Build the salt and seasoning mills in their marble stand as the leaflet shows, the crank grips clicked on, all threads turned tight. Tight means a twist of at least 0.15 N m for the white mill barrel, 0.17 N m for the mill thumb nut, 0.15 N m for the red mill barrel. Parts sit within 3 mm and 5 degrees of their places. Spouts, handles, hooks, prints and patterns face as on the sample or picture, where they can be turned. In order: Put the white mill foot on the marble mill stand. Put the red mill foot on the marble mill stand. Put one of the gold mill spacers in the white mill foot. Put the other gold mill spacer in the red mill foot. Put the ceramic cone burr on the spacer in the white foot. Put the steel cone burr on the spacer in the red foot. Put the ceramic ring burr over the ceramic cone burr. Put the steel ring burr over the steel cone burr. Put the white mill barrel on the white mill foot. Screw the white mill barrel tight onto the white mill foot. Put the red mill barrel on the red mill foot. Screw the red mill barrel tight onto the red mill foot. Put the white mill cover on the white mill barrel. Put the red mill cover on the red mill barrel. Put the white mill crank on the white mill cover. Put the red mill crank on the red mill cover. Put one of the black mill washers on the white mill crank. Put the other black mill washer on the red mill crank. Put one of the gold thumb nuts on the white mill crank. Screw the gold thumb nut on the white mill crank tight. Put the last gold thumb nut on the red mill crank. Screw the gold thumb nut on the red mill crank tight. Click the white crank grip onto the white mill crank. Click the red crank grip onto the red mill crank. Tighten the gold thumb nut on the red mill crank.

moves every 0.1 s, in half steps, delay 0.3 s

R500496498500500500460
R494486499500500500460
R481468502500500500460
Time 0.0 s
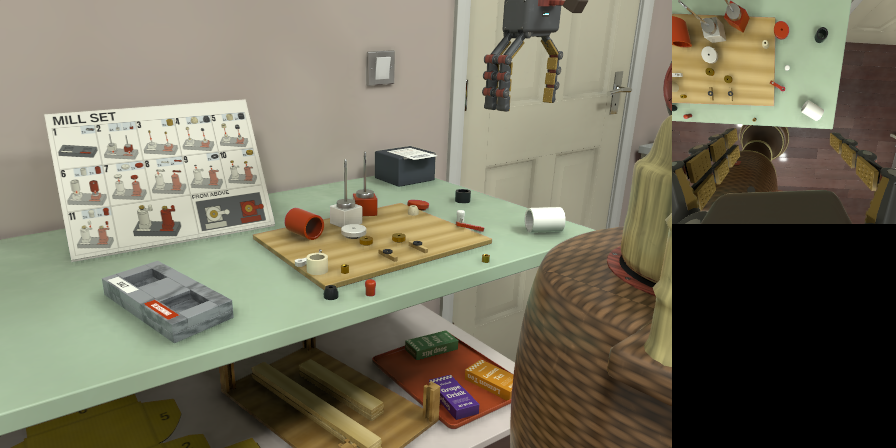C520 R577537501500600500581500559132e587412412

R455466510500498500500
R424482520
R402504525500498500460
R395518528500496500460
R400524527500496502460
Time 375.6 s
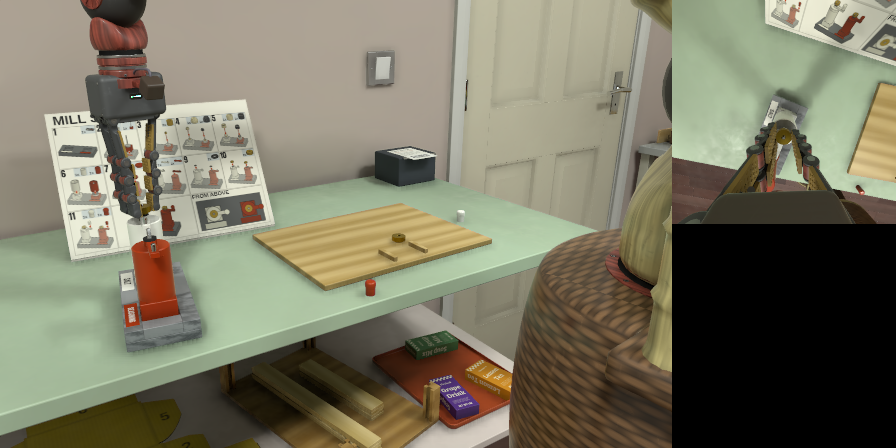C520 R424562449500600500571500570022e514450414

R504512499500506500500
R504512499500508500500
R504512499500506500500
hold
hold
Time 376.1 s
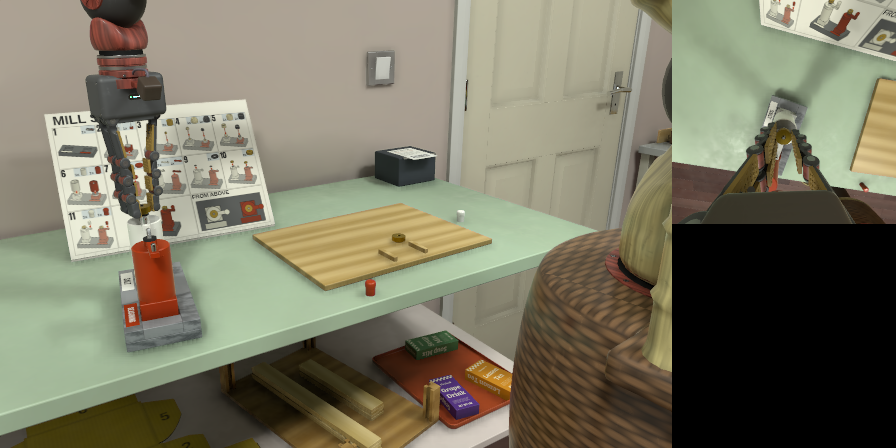C520 R424562449500600500574500567022e514450413

R504512499498506500500
R504512499498510500500
hold
hold
hold
R505512497500504500500
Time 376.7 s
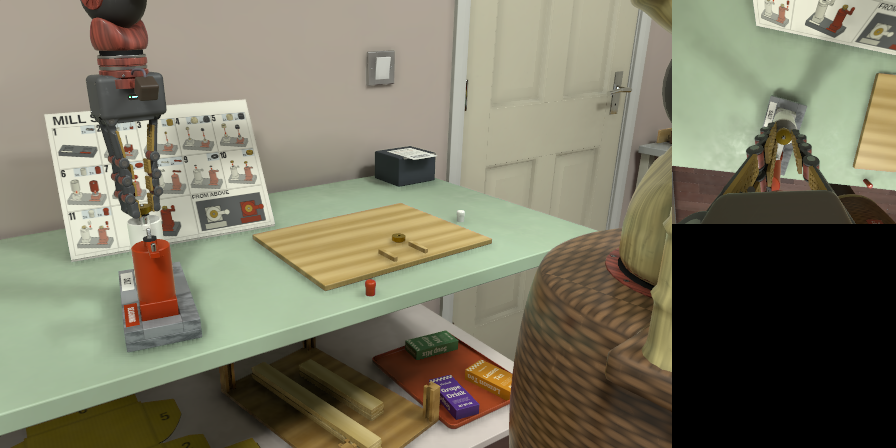C520 R424562449500600500577500564022e514451414

R505512497500508500500
hold
R504512499500504500500
hold
hold
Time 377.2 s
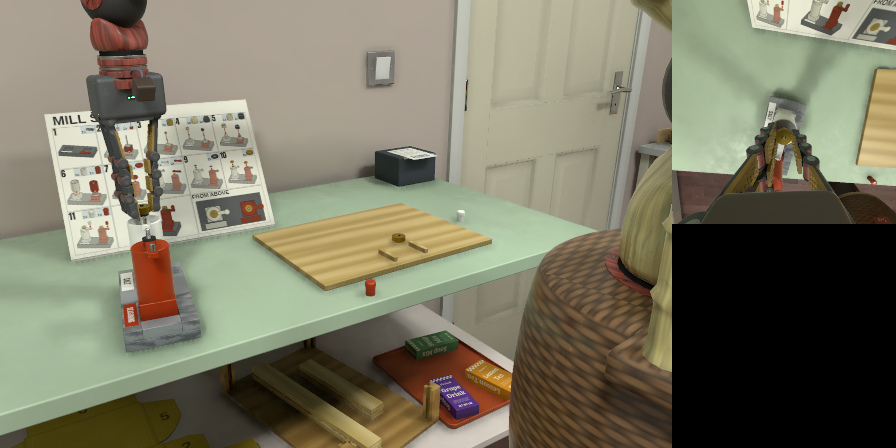C520 R424562449500600500579500561022e514450414

R504512499500504500500
R504512499500508500500
hold
hold
hold
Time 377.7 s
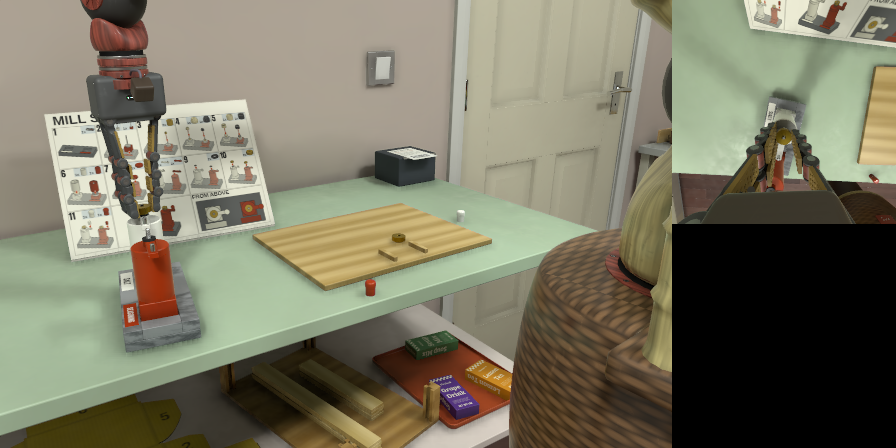C520 R424562449499600500581500558022e514450414

R504504499
R504500499
R504498499
hold
hold
R504498499500500500512
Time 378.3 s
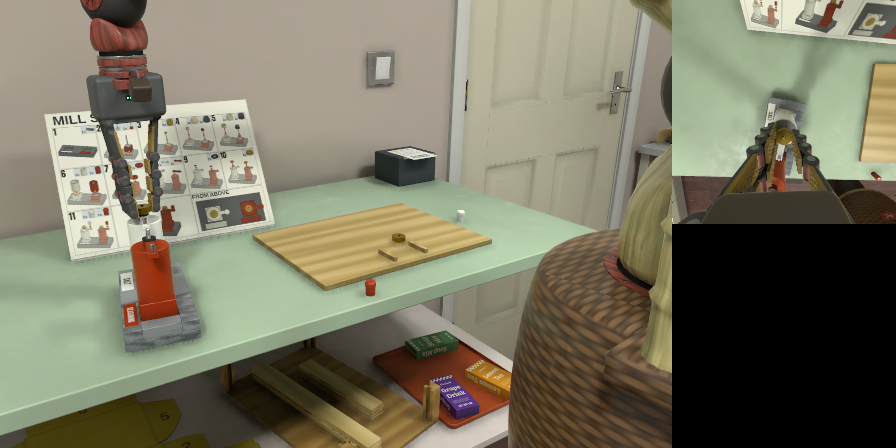C520 R424562449500600500582500557022e514450413

hold
hold
hold
hold
hold
hold
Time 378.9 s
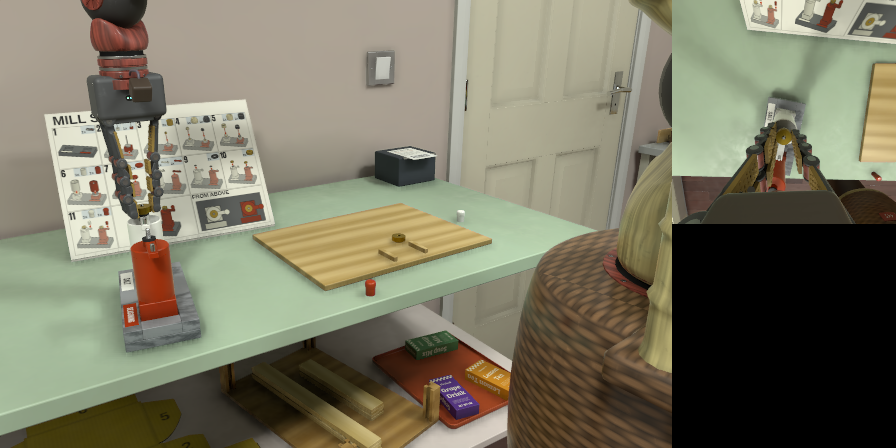C520 R424562449500600500582500557027e515450413

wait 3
R502492498
R502488500
R502488500
hold
hold
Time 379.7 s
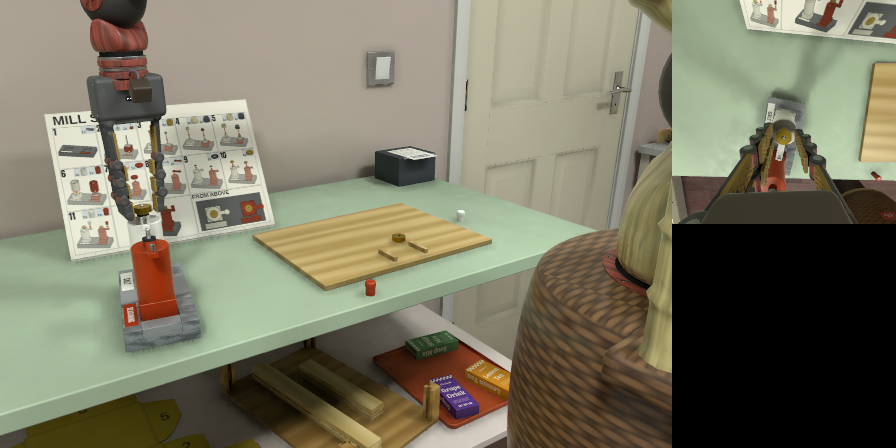C520 R424562449500600500582500557034e515450413

R502496498500500500479
hold
hold
hold
hold
hold
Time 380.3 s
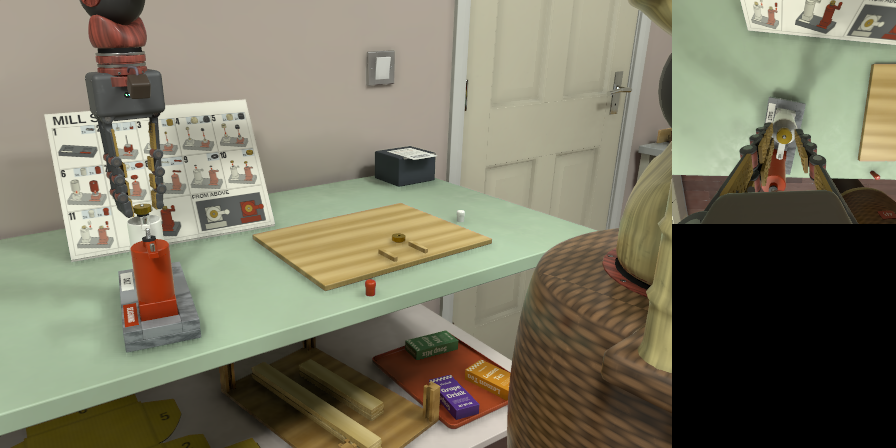C520 R423561449500600500582500557034e515450413

hold
hold
hold
hold
hold
